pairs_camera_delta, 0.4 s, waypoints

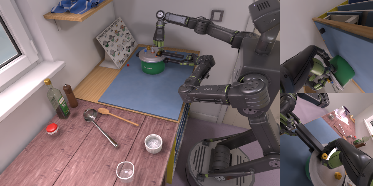R 157 -326 1376, 7 74 67, -20 67 -72, 23, tips 15 27 124, 24 66 126, 6 65 125, -10 41 66, -21 39 60. L 302 -215 1345, -87 4 49, -43 41 -80, 23, tips 15 -27 124, 24 -64 125, 6 -67 125, -10 -43 56, -22 -42 51. Base. Camera 877, -7 -74 -67

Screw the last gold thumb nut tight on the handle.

R: position x=+1 y=+0 z=+1 rotation rx=+1.2 ry=+9.2 rz=+8.5 grip=-20 thumb thumb_x=+2 thumb_y=+18 thumb_z=-6 index index_x=-1 index_y=-9 index_z=-3 middle middle_x=-1 middle_y=-9 middle_z=-4 ring ring_x=+0 ring_y=+0 ring_z=-3 little little_x=+1 little_y=+0 little_z=-3 | L: position x=+0 y=+0 z=+0 rotation rx=+0.2 ry=-0.4 rz=-0.4 grip=-15 thumb thumb_x=+0 thumb_y=-13 thumb_z=-3 index index_x=-1 index_y=+4 index_z=-1 middle middle_x=+0 middle_y=+10 middle_z=-3 ring ring_x=+0 ring_y=+0 ring_z=+0 little little_x=+0 little_y=+0 little_z=+0 | base forward=+0 left=+0 turn_left=+0.0
